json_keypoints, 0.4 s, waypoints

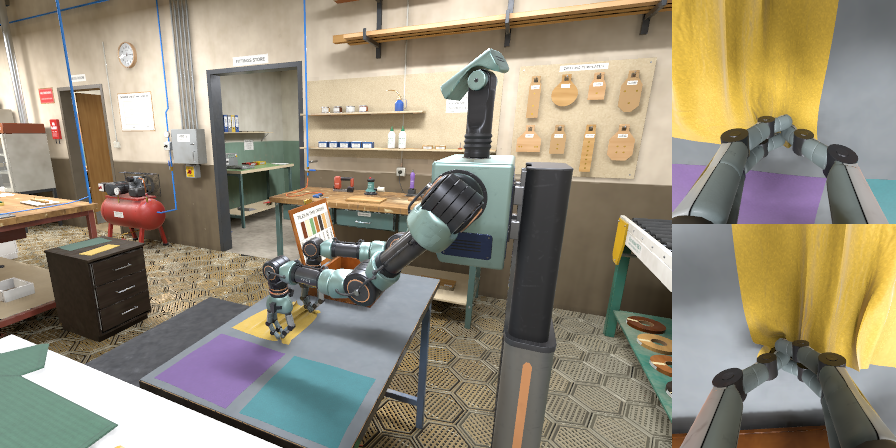R 601 -104 816, 2 7 -100, 100 0 2, 0, tips 0 -2 142, 12 -1 145, -12 3 144. L 601 101 816, 3 -7 -100, -100 -1 -3, 0, tips 0 6 143, 12 0 145, -12 -6 145. Base. Camera -35 1010 1458, 42 -88 -24, -90 -43 0
{"right": {"points": [598.1, -112.1, 935.4, 590.8, -103.7, 815.5, 610.8, -103.6, 816.0], "thumb": [0.0, -2.2, 141.8], "index": [11.5, -1.3, 144.6], "middle": [-11.5, 3.0, 144.3]}, "left": {"points": [596.9, 109.4, 935.9, 590.7, 101.3, 815.9, 610.7, 101.4, 816.6], "thumb": [0.0, 5.7, 143.2], "index": [11.5, 0.5, 144.5], "middle": [-11.5, -5.6, 145.0]}, "base": [0.0, 0.0, 0.000]}

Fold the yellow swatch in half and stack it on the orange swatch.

{"right": {"points": [597.8, -112.0, 938.2, 590.4, -103.6, 818.3, 610.4, -103.5, 818.7], "thumb": [0.0, 2.4, 139.7], "index": [11.5, -6.5, 141.9], "middle": [-11.5, -1.4, 142.7]}, "left": {"points": [596.1, 108.8, 937.5, 589.4, 100.5, 817.6, 609.4, 100.6, 818.1], "thumb": [0.0, -1.4, 139.2], "index": [11.5, 6.4, 141.6], "middle": [-11.5, 0.9, 142.6]}}
